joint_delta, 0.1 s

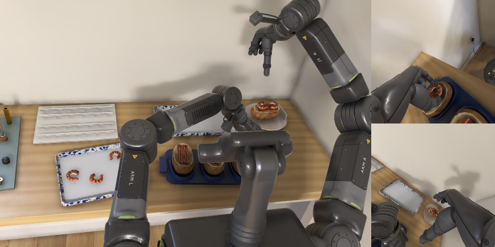R joints 133 31 -74 69 -98 103 -143, 560 -203 1227, 0 0 -100, 100 0 0, 96, tips 15 -12 123, 21 106 124, 4 106 125, -13 107 122, -28 104 102. L joints 106 -6 -85 60 121 -72 -49, 458 -193 939, 0 0 -100, 40 92 0, 20, tips 15 -22 124, 16 -70 125, 6 -45 62, -10 -43 56, -22 -42 51. Torso joints 184. Base. Camera -295 252 1732, 74 -22 -63, -20 -97 11

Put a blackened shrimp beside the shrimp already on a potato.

L500502500501500500501485t500492499i501507499m500501501r500501500l501500500 B500500500
